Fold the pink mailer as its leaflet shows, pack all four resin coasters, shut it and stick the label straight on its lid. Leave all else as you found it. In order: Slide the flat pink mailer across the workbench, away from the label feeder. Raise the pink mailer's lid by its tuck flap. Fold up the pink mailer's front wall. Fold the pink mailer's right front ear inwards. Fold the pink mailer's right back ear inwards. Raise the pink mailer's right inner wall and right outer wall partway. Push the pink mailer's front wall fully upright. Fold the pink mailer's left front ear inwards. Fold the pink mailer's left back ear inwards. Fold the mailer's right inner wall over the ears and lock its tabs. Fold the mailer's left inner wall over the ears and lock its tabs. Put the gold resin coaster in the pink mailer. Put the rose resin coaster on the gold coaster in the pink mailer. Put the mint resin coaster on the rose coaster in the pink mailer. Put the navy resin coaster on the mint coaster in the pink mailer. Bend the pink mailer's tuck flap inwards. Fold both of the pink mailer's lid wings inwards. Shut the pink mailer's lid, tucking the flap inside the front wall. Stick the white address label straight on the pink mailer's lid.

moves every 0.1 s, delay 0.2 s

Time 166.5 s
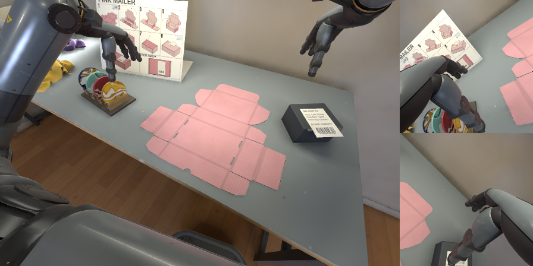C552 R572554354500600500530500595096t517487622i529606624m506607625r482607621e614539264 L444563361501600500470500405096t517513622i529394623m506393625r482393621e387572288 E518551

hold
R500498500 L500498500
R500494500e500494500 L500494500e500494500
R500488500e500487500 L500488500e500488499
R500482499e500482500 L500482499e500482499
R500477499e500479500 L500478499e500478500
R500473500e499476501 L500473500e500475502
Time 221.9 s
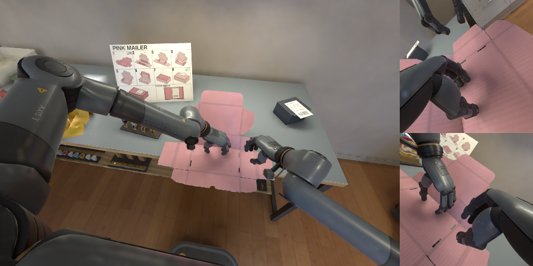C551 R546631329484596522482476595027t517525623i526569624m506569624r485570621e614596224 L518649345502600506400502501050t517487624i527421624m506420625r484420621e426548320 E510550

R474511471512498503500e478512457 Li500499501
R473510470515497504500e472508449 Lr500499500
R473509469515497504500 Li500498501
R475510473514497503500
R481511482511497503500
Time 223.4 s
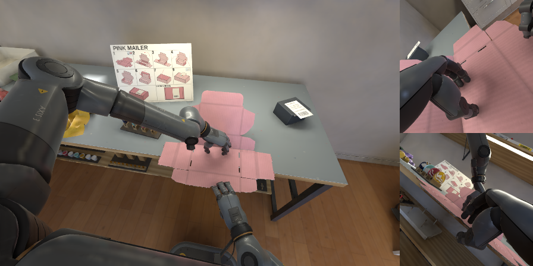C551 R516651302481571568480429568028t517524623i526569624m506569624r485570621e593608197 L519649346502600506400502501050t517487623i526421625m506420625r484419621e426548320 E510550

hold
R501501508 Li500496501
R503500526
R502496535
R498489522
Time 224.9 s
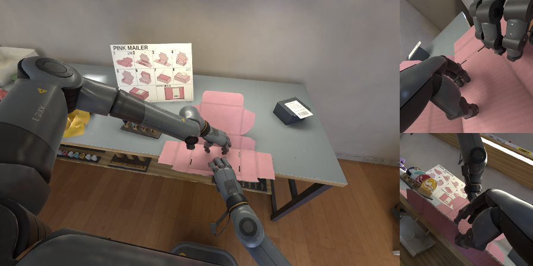C550 R512637320479567571481426564033t517519624i526569624m506569624r485570621e581616201 L519649346503600506400503501049t517486623i526421625m506420625r484420621e426548320 E510550

R504502520506500502500t501513498
R504504521506500502500t500513498
R505501515505500501500t500511498
R507494496
R508488478t499502499 Lt501501500
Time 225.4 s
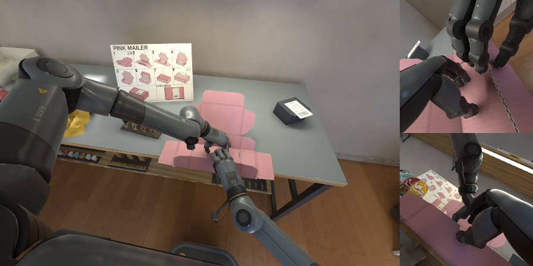C550 R513636330476558578484418556024t518528623i526569624m506569624r485570621e590616215 L518649346502600506400502501049t516486624i527420625m506420625r484420621e426548320 E510550

R508486470t498497500
R508487475t497494501e508488476
R504494488t498492501
R501499498t500493501 Lt501502499
Rt500495501
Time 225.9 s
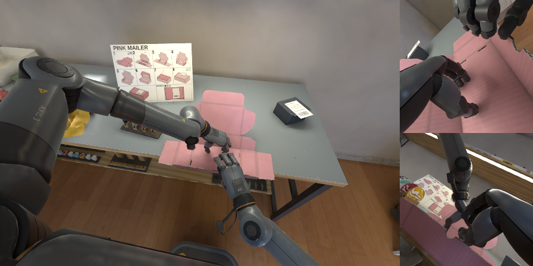C550 R517630320477556579484417554020t517532622i526569624m506569624r485570621e595611207 L518649346502600506400502501049t516486624i527420624m506420625r484420621e426548320 E510550

Rt500497501 Li500495501
Lt501501500
hold
R501502501
hold
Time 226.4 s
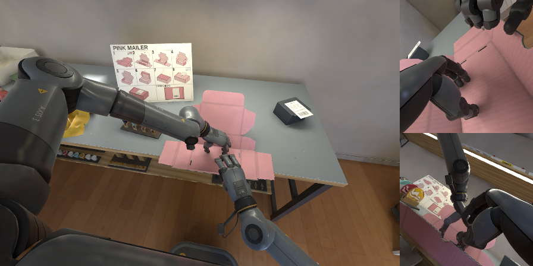C551 R517629319477556579484417554027t517525624i526569624m506569624r485570621e595611206 L519649346503600506400503501051t517487623i527420625m506420625r484420621e426548320 E510550

Lt500499501
R501501501
Lt499499501
Rt500498500i500502500m500502500r500501500
R507499502495501502500t500493500i501507500m500508500r499507500 L499505499t499500500
R514498501488503504500t500489500i501511500m500511500r499510500 L499501499
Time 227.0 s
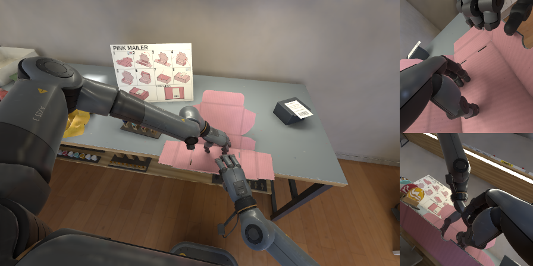C551 R517630319477556579484417554027t517525624i526569624m506569624r485570621e595611206 L518649346502600506400502500050t517487624i527420625m506420625r484420621e426548320 E510550

R517497500485504504500 L499496498
R518495499486504504500e474502473 L497493499
R519494499486504505500i500501500r500502500e509493498 L488493501i500502500
R519497500484504505500e536485517 L479498503i500504499
R520500500483504504500e541481523 L476501504499501500500i500504499
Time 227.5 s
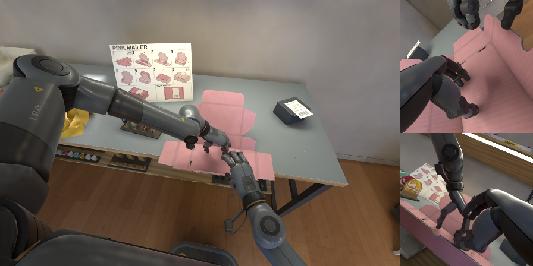C551 R524629319476569568492429569049t516514624i527580624m506580624r485579621e586612195 L517648345501600505400501501052t516487624i527415625m506420625r484420621e425547319 E510550

R525499500479505505500 L470502503
R530498498475506507500 L465501503i500501500
R529499496475506507500 L475503502
R527500496476505507500e536460524 L491507501
R526507498477505507500e534454528 L500510501
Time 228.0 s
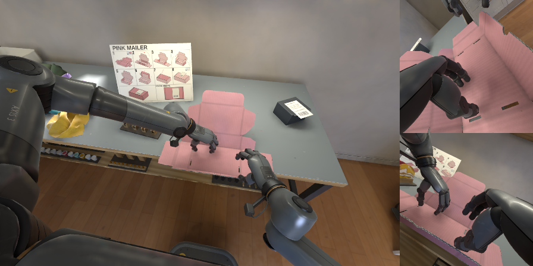C551 R537628317471587541504458591050t516514624i527580624m506580624r484580621e607600206 L503647347501600505400501501050t516486624i527420625m506420625r484420621e414546314 E510550

R525518500478506506500e524462525 L501511501
R519526501483505504500 L499510500
R509529502491502502500
R505524510 L498510500t500498499i500498500
R505512521
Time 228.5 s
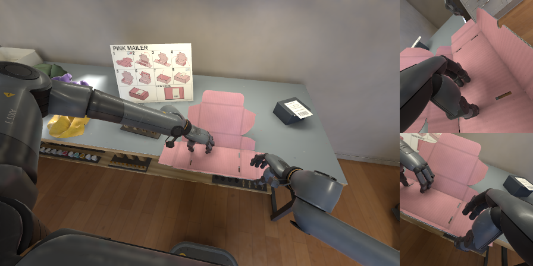C550 R549635315463593508515498599050t516514624i527580624m506580624r484580621e621581218 L501650348502600506400502502051t517488624i526421624m506420625r484420621e413548315 E510550

R504501527 Li500498501
R500495528
R495494527 Lt500497500i500497501
R489495525t501502500
R483498521
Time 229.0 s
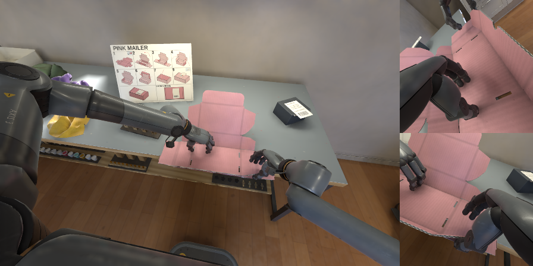C550 R551640325463593505516500599051t516512624i527580624m506580624r484580621e620586226 L501650348502600506400502502050t517488623i526422624m506420625r484420621e413548315 E510550

R479501518 L498510500500501502500t501497501i500496501
R476503514
R474506509t502502500e486517516 Li500496501
R474509502t502502500e487515510
R476510493e488515502 Li500496501
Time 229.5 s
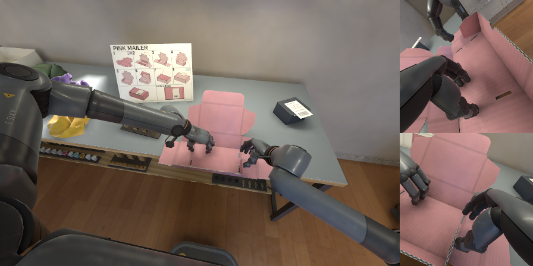C550 R542639335463593505515500599050t516513624i527580624m506580624r484580621e614594238 L501649348502600506400502502049t517487624i526421625m506420625r484420621e413548315 E510550

R495506491e498504492 Li500496501
R526498497e515485485 Li500495501
R549493503e525470482
R556494506t499499500e525465483 Li500496500
R553496513e520467490 Lt500499499
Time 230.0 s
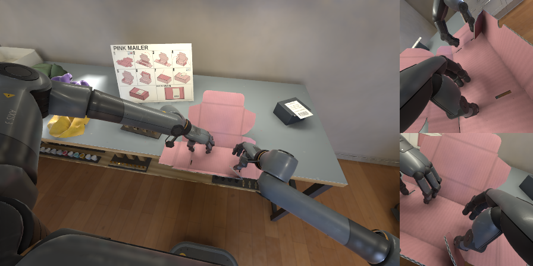C550 R538641333463593506515500599048t518515623i527580624m506580624r484580621e613597238 L501649348503600506400502502049t517486624i527420625m506420625r484420621e413548315 E510550

R548499522e513474501 Li500495500
R539501533t499499500e506485514
R527503545500501500500e498497528 Lt499500500
R506507544t500499500 Li501494500
R479511532 Lt499501500
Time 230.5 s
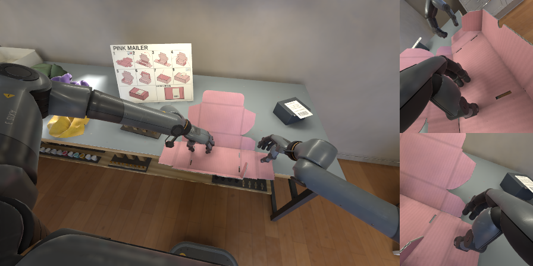C550 R565639342463593506515500599049t517514623i527580624m506580624r484580621e622582236 L501649348503600506400503502048t517485623i526421625m506420625r484420621e413548314 E510550

R470510512 Lt500501500
R481504491 Li501493501
R492499478
R494494476 Lt500502501
R488492479 Lt500503501
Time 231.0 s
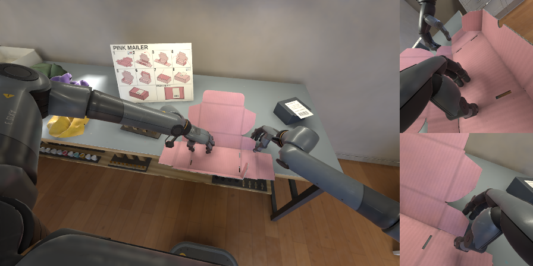C551 R559643353463593506516500599050t517514623i527580625m506580624r484580621e617589246 L501649348503600506400503502048t517485623i527420624m506420625r484420621e413548314 E510550

R482493482
R476495486 Li501492501
R472498490i500498500
R471502496
R472506501e488514512 Lt500504500
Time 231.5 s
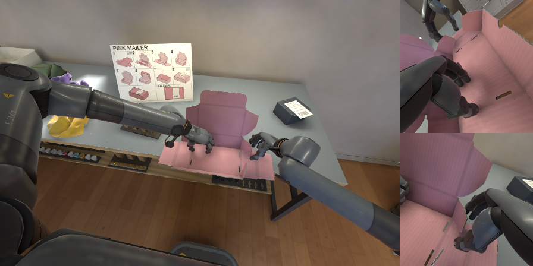C550 R551639342463593506517500599050t517514623i527581625m506580624r484580621e617590239 L501649348503600506400503502048t517485624i526421624m506420625r484420621e413548314 E510550

R475509508e487513515 Li501491501
R480512516
R494507512
R516498498 Lt501505500
R532490487i500501501 Li501491501
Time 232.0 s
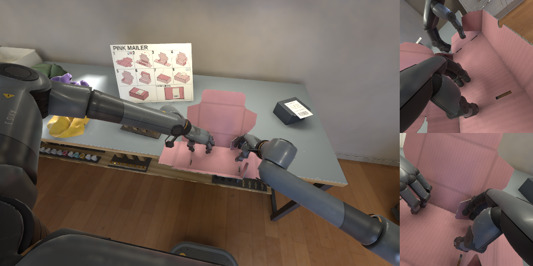C550 R537642343463593506516500599049t517514623i526579624m506580624r484580621e610598246 L501649348503600506400503502048t517485624i526421625m506420625r484420621e413548314 E510550

R536488484 Li501491501
R535488485i500501500 Lt500506500
R535488486e521466476 Li501490500
R527491490 Li501489500
R513496496
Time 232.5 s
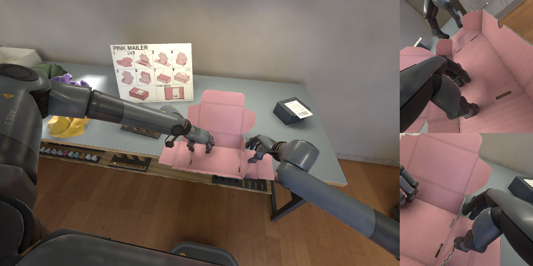C550 R551637337463593506516500599050t517514623i527580625m506580624r484580621e618588236 L501649348503600506400503502049t517486624i526422625m506420625r484420621e412548314 E510550

Li501489500
R500501502 Lt499506499
hold
Li501489500
Lt500500501i501489500
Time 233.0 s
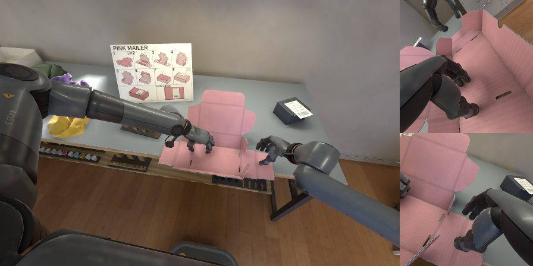C550 R559635334463593506516500599050t517514623i527580625m506580624r484580621e623581231 L501649348503600506400503502049t517486623i526421625m506420625r484420621e413548314 E510550

Lt500496501
R501501502
Lt500495500i501491500
Lt500495500i501492500
R500501502 Lt500494500
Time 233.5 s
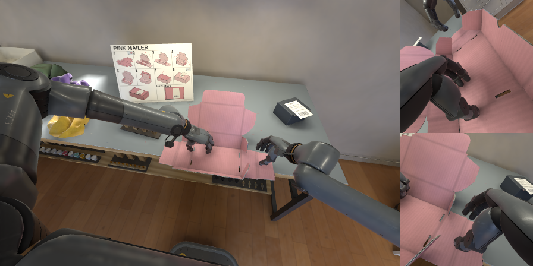C550 R559635334463593506516500599050t517514623i527580625m506580624r484580621e623581232 L501649348502600506400502502054t517490624i527418625m506420625r484420621e413548314 E510550

R502501501501498501500
R510501498508488503500 Lt500493500i501494501
R518500495514479504500
R519499494514480505500 Lt501493500
R515500496511484504500 Li501494500
R512500497509486503500 Li501494500
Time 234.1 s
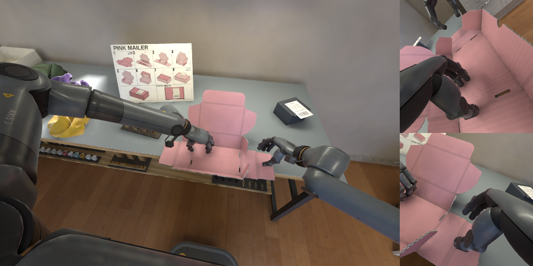C550 R562634333459591510500489599050t517514623i527580625m506580624r484580621e625574227 L501649348502600506400502502051t516487624i527418625m506420625r484420621e413548314 E510550

R511500497509487503500
R512499498508489503500
R513499498507491503500e500473516
R512500497507490503500
R509502495506489503500 Lt501498499
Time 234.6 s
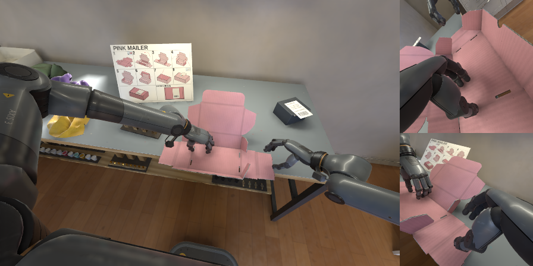C550 R568633331450585515475470592050t517514623i527580625m506580624r484580621e628553232 L501649348502600506400502502049t516485624i527419625m506420625r484420621e413548314 E510550

R509501496507489503500 Li500495500
R513504494510484504500
R517508490515477505500 Lt500501500
R513516488517474506500 Li500495501
R506524489517474507500
